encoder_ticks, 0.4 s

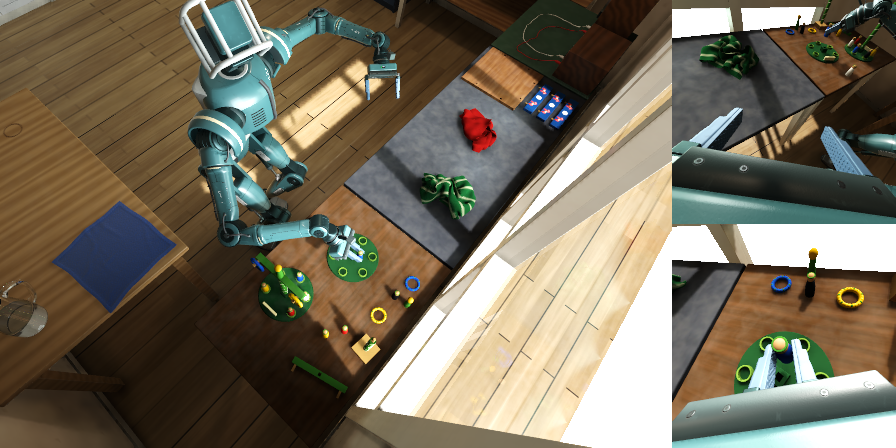R joints 35 49 -26 94 -139 63 21, 612 -365 99, 72 1 -70, 3 -100 1, 23. L joints 55 72 -49 95 -57 62 -56, 507 289 202, 34 -75 -58, -91 -41 0, 110. Torso joints 340. Base. Camera 631 -847 1322, -10 42 -90, 95 31 4
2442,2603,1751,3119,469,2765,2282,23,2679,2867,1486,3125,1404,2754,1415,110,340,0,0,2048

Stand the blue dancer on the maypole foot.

2404,2615,1759,3082,462,2711,2276,0,2679,2867,1486,3125,1403,2754,1415,110,340,0,0,2048
